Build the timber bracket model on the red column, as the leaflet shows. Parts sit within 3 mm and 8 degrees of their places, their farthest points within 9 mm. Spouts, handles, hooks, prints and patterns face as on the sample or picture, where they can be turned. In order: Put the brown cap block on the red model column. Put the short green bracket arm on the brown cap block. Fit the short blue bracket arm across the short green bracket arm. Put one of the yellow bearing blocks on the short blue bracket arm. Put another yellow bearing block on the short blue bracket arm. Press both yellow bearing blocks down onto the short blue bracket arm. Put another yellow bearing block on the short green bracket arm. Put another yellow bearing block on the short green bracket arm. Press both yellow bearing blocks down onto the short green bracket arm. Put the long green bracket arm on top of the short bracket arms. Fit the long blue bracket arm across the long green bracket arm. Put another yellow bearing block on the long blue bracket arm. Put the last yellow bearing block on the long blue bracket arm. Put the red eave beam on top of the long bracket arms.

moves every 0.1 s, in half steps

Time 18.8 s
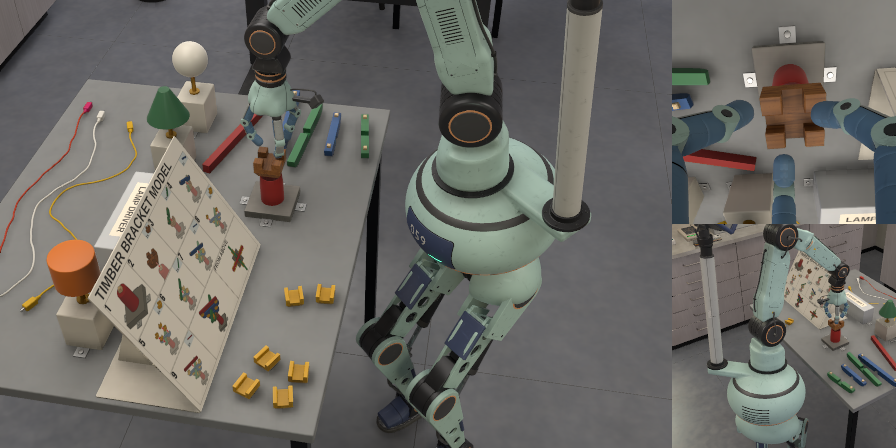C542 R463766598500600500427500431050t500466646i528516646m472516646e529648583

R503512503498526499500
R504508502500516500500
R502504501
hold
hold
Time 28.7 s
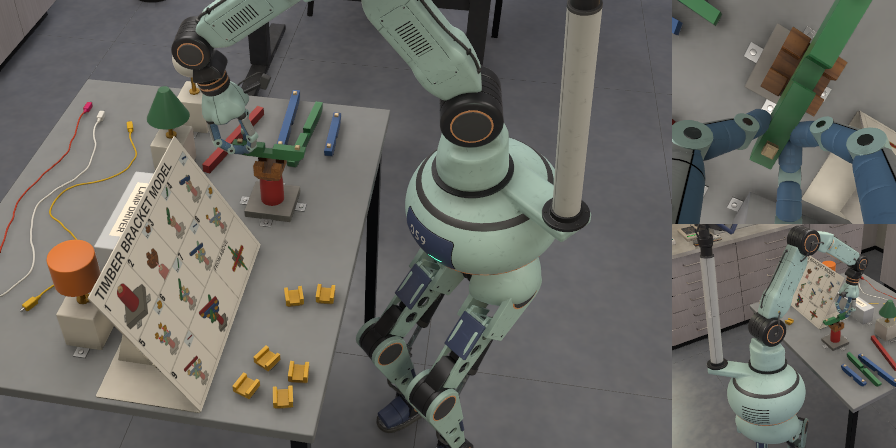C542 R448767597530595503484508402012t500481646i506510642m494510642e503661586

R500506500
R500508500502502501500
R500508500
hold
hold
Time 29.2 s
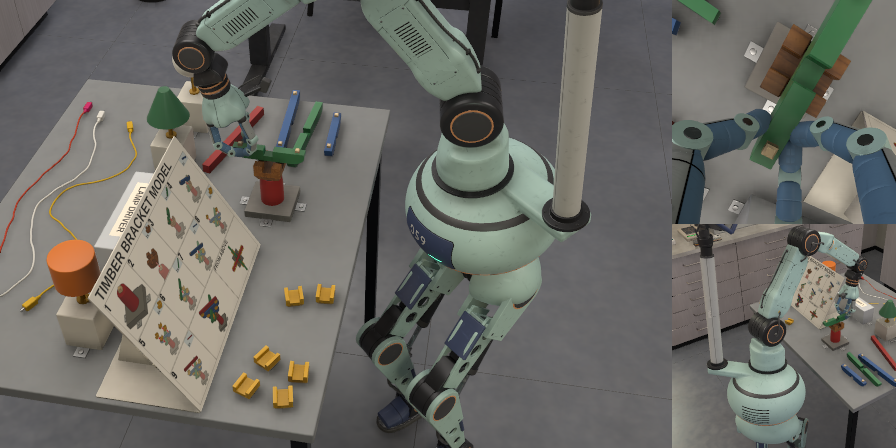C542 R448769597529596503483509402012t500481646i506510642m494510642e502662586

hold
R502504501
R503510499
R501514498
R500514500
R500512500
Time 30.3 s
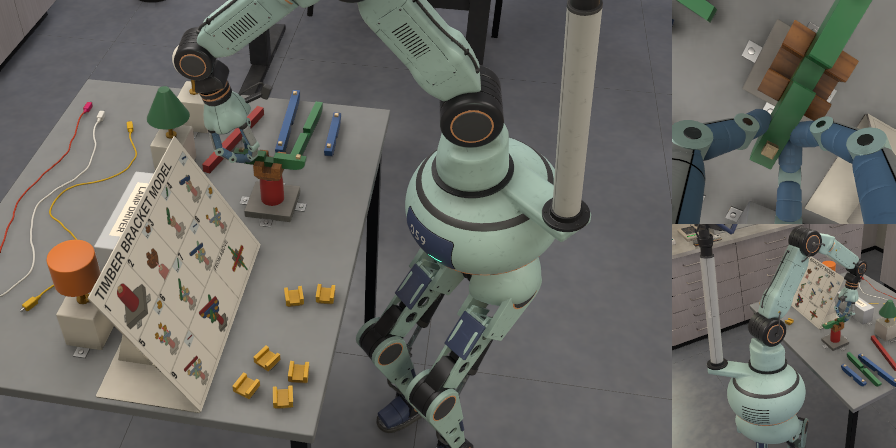C542 R448773597529596503483509402012t500481646i506510642m494510642e501663586

Rt500505498i497497498m503497498
Rt500499500i501500500m499500500
Rt500497499i503502500m497502500
Rt500495499i504502500m496502500
Rt500493500i512504503m488504503
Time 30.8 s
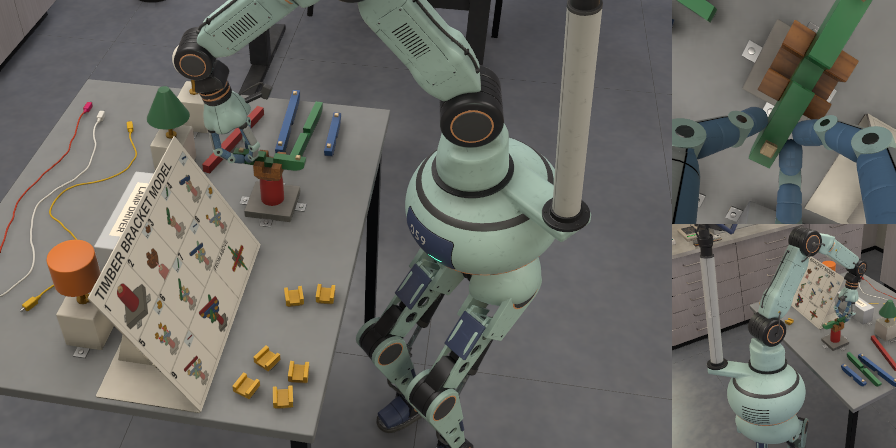C542 R448773597529596503483509402019t500477646i509511642m490512642e501663586

Rt500495500i513503503m487503503
Ri511502503m489502503
hold
Ri503500501m497500501
Rt500500501i502500501m498500501
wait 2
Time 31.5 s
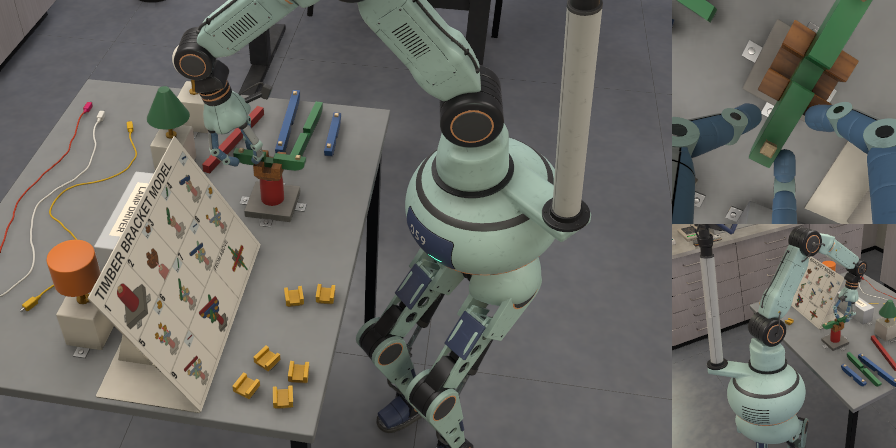C542 R448773597529596503483509402038t500472647i523514646m477514646e501663586

R500490500
R500476500
R505458504500502500500
R511448511502508501500t500496500i504502500m496502500
R522458526505520504500
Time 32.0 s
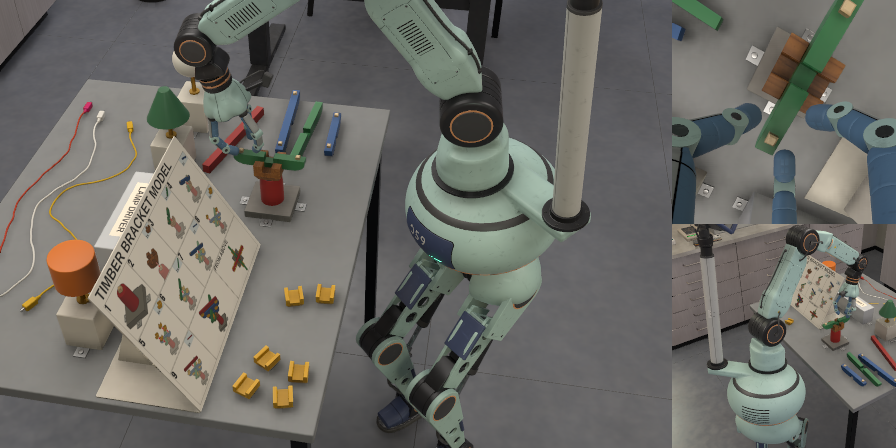C542 R449764598529596503480509402039t500472647i523514646m476514647e505659586

R534476544508534506500
R546500562510548506500
R556520573512556507500
R561534577513560510500
R560542579513560510500
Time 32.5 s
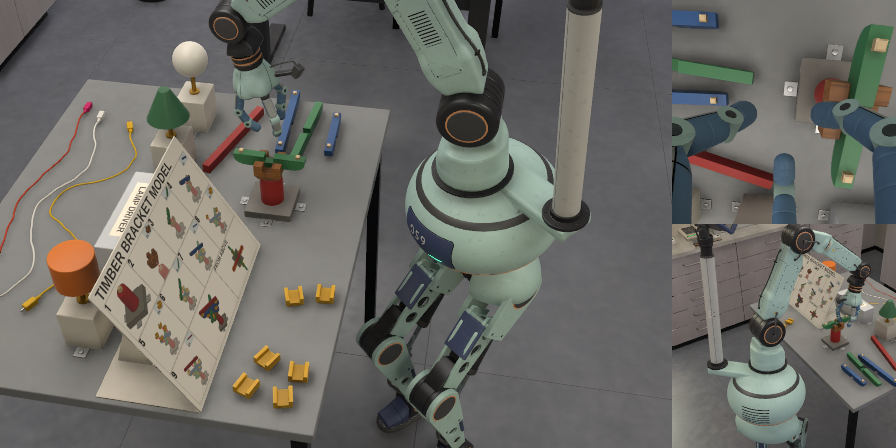C542 R462766614522597501439515422046t500469647i527516646m473516647e515654590

R562546580514562508500
R560546579512562507500
R560546579510562508500
R562546580510562508500
R561544577510560508500
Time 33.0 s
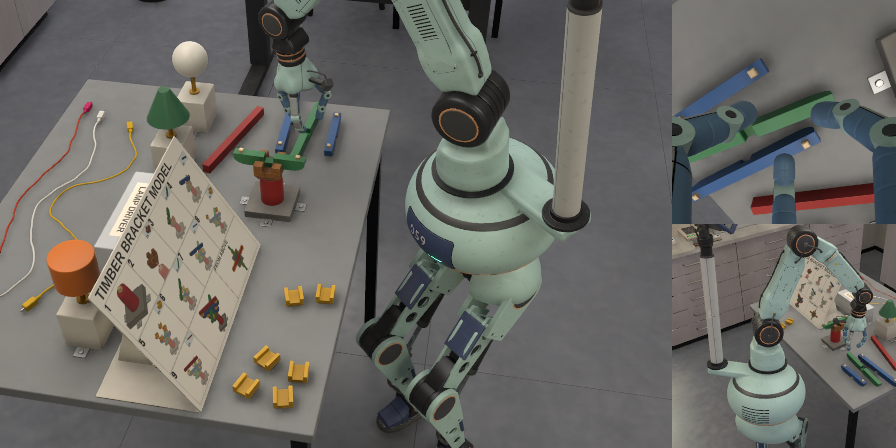C542 R479779636514599499405514472046t500469647i527516646m473516647e517653599

R554540570508554508500
R544532555504544506500
R534524542503534503500
R525518530504524502500
R514512519504516502500
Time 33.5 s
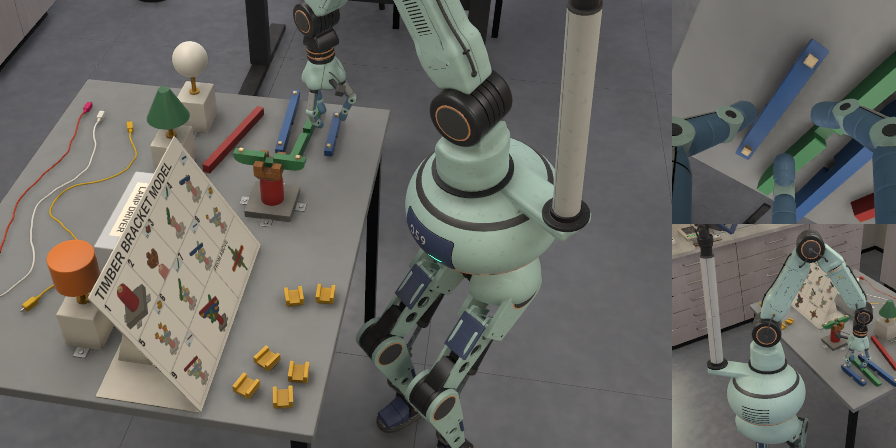C542 R490787650509600498401509510046t500469647i527516646m473516647e516655609

R507506509
hold
R500500500500500500500
hold
R497502501
R497512503
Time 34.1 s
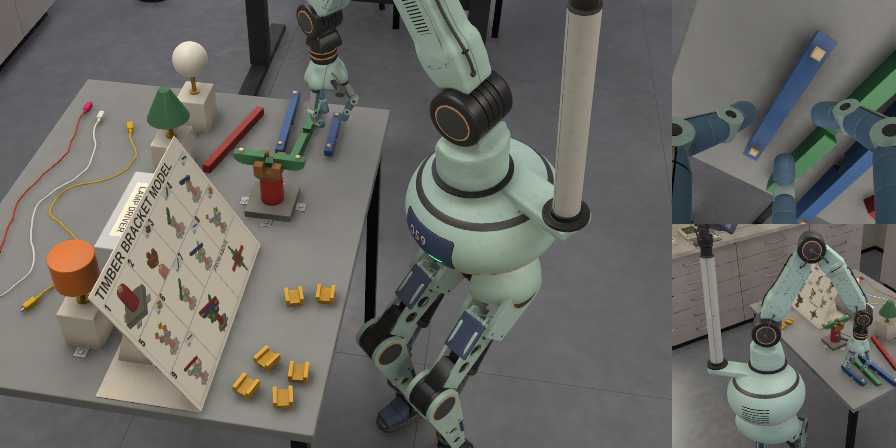C542 R490788652508600499401509514046t500469647i527516646m473516647e516656610

R494526504
R494540504
R497548503
R497540501
R500524500
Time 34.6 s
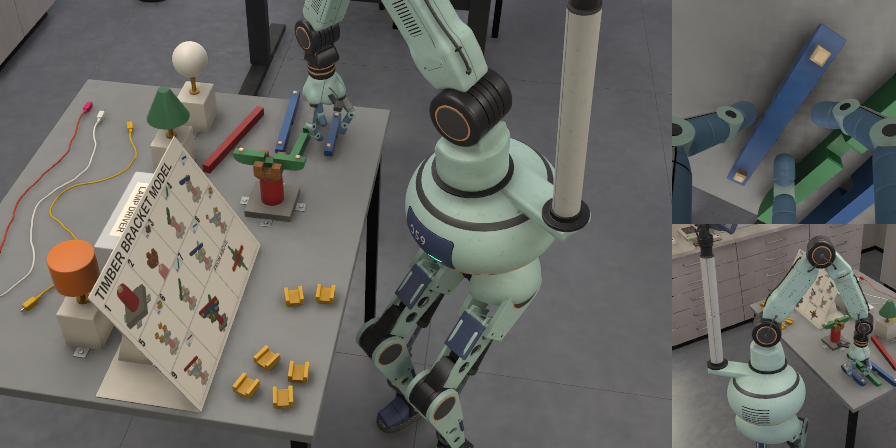C542 R489798652509600499401509513046t500469647i527516646m473516647e510661616

R500512500
hold
R500500500
hold
Rt500507500i495497500m505497500
Rt500513500i490494500m510494500
R503498499t500513500i490494500m510494500
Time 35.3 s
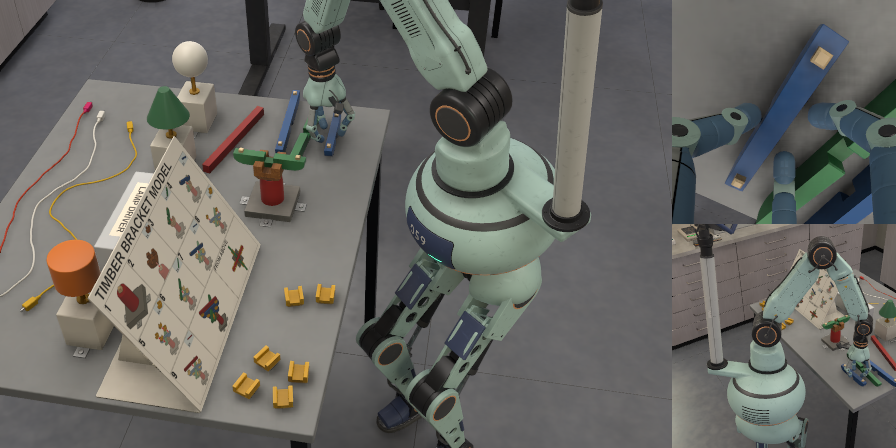C542 R489799652509600499401509514037t500475647i523514647m477514647e509662616

R504498500t500506499i490494500m510494500
Ri496497500m505497500
R502500501t500503499i499499499
Rt500511496i493495495m507495495
R503500499t500518492i485490490m515490490
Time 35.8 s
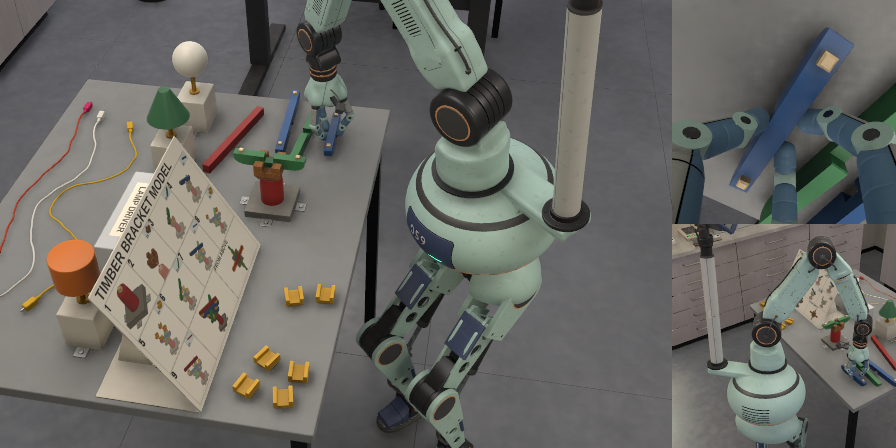C542 R490799652508600499401509514022t500480647i516510646m485510647e510661616

Rt500521490i478486486m522486485
Ri481487488m519487487
Rt500520490i486487490m514487489
Ri491488493m510487492
Ri491487493
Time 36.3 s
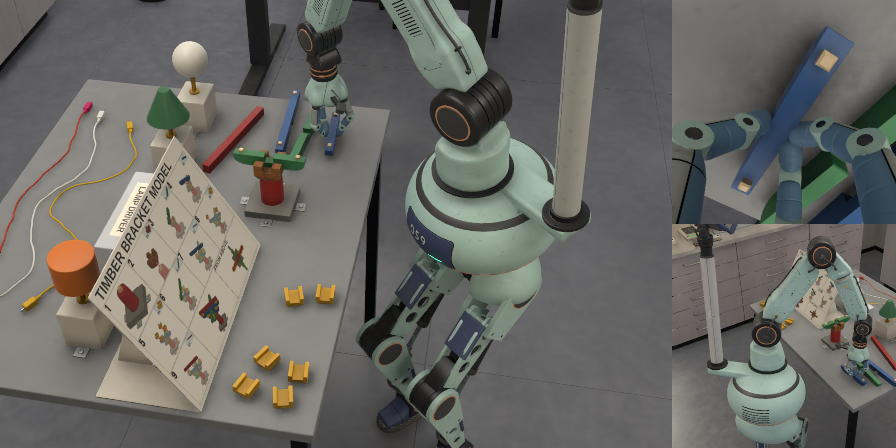C542 R490799652508600499401509514012t500481647i506510642m494510643e510661616

R500498500
R500488500m509486491
R501472498
R497448492500502500500i492486492m509485491
R489428478
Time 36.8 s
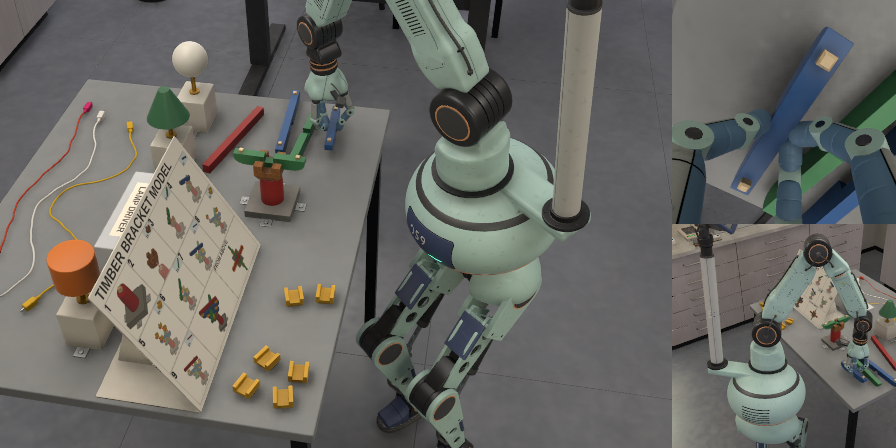C542 R490793652508600499401508514012t500481647i506509643m494509643e513658613

R474418453
R459416427498502499500
R450426412498504499500i493485492m508484491
R446434406498504499500
R443440401498504499500
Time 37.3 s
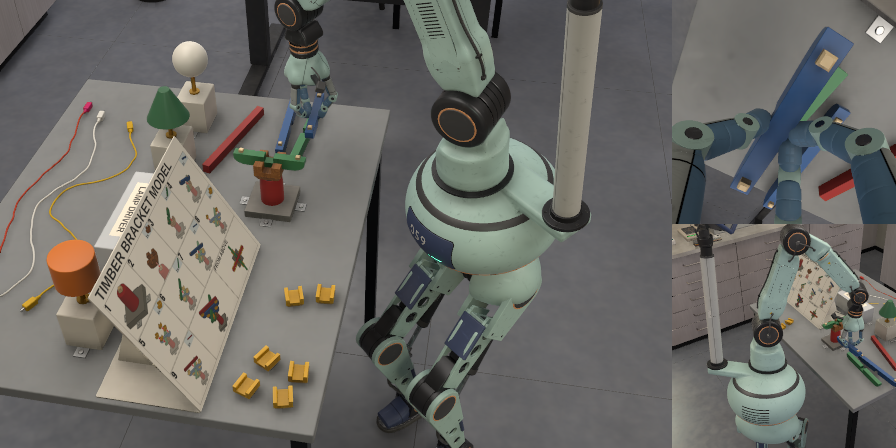C542 R479772633509600499402509516011t500481647i506509643m494509643e524650594

R444442399498504499500
R443446401498504499500t500521489i494485493m507484492
R443450401498504499500
R447464407498504499500
R453478416497504501500
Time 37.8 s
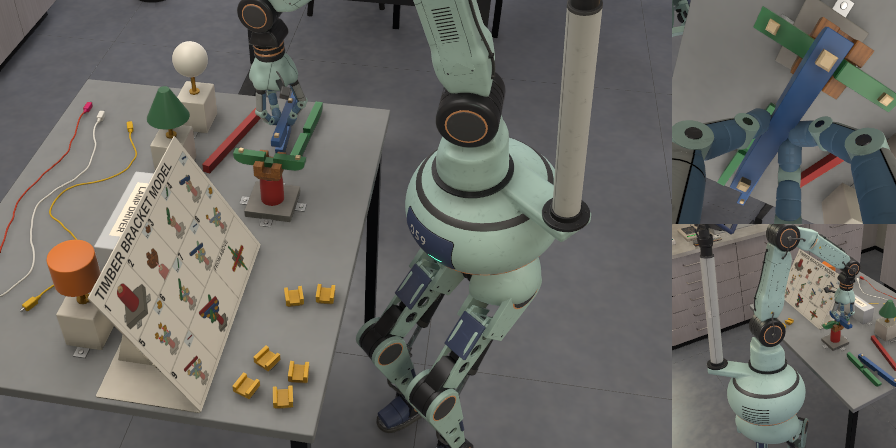C542 R465758606510600499403510520011t500481647i506509643m494509643e529648585

R463504437
R477526460i495485493m506483492
R487532479
R496526494
R500514500i496485494
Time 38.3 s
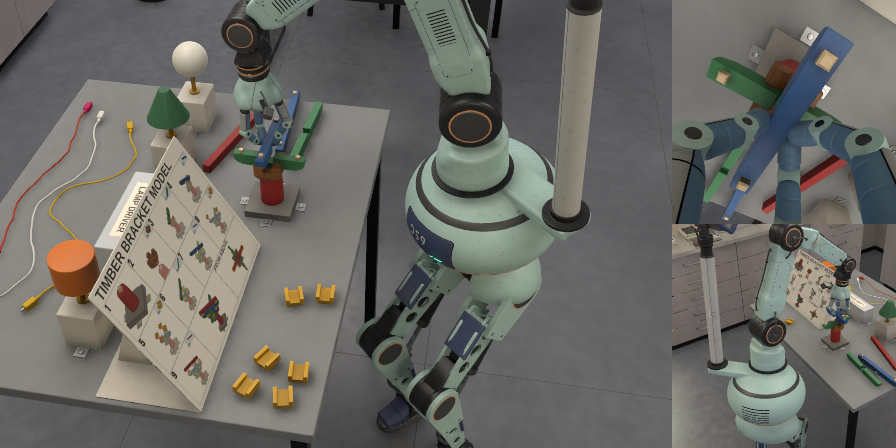C542 R459762596509600498403510521011t500481647i506509643m493509643e524650584

hold
hold
R498504499499500502500
R498508499m505483493
R497510501499498502500
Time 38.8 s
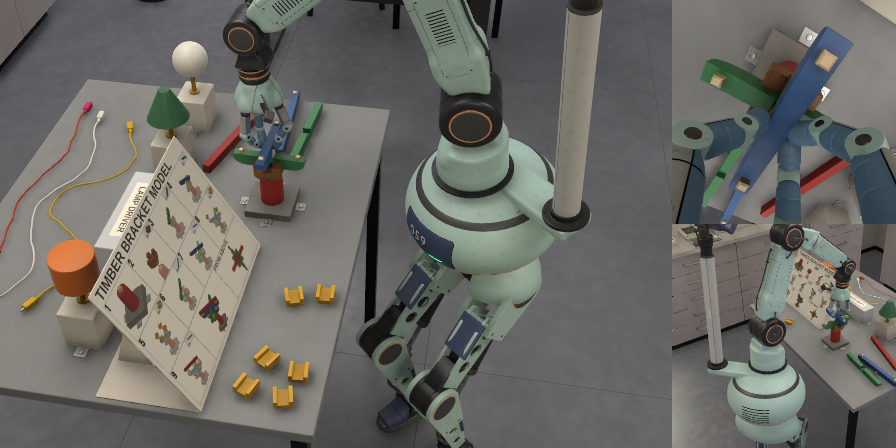C542 R459764596508600498403509521011t500480647i506509643m493509643e523650584

R497508501i497485495
R500504500
hold
hold
hold
R500504500499500502500t500522488i498485494m504483493
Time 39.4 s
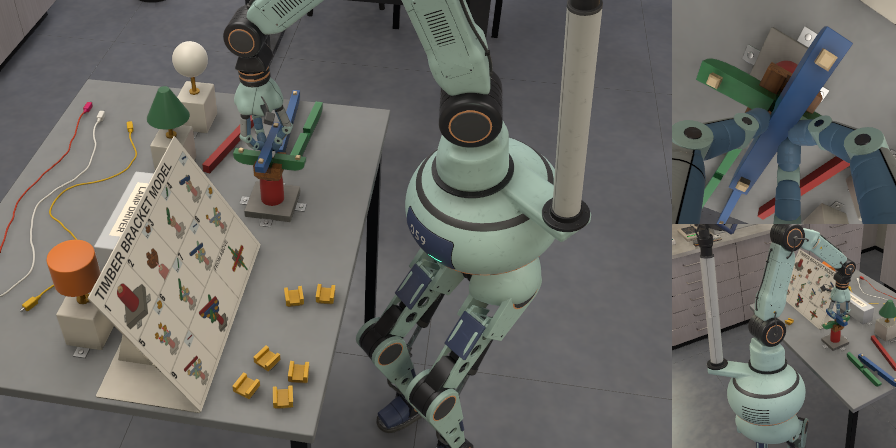C542 R459765596508600498402508520011t500480647i507508643m493508643e523650584

R502510501
R502512501
R500510500i499485495m503483493
R500508500
hold
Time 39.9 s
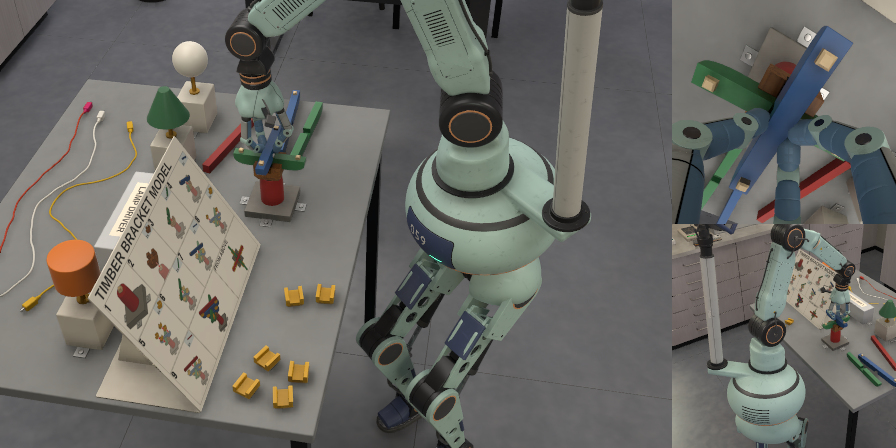C542 R459767596507600497402508520011t500480647i507508643m493508643e522651585

hold
R500502500499502502500
R500500500
R500502500
R498504499501500503500
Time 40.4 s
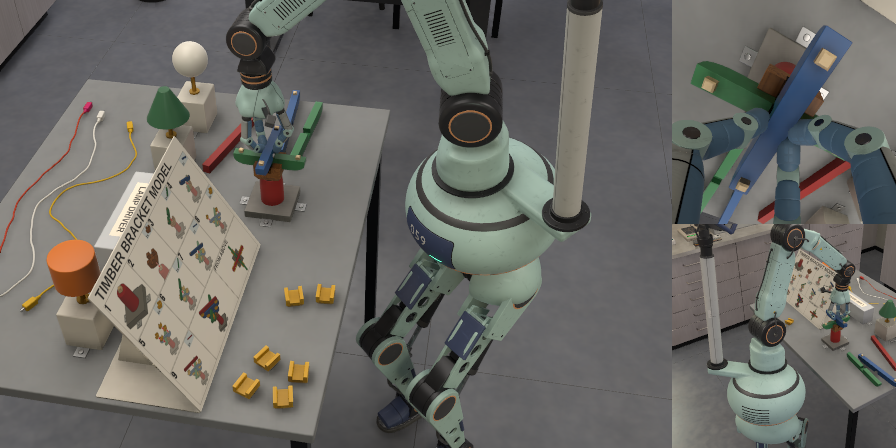C542 R459767596506600497403507521011t500480647i507508643m493508643e522651585

R498508499
R500512500
R500514500
R500514500
R501512498
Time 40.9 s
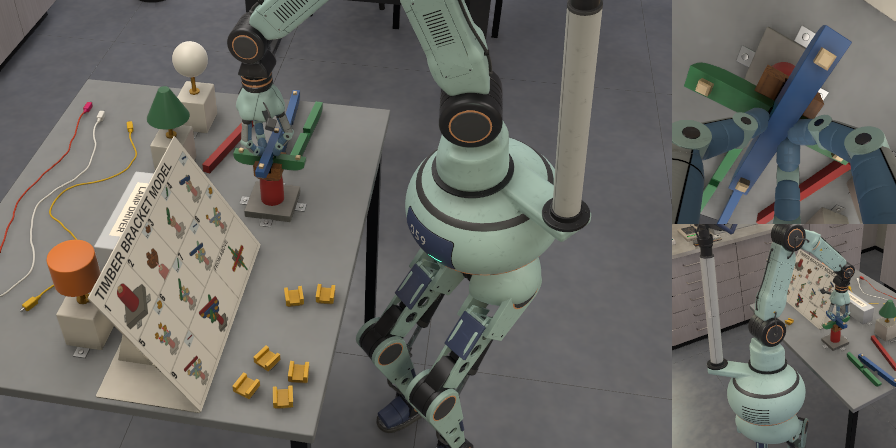C542 R459769596505600497402506521011t500480647i507508643m493508643e522651585

R501510498
hold
hold
R500506500
hold
R500500500
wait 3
Rt500520490i499487496m503486495
Rt500509497i499496499m502495499
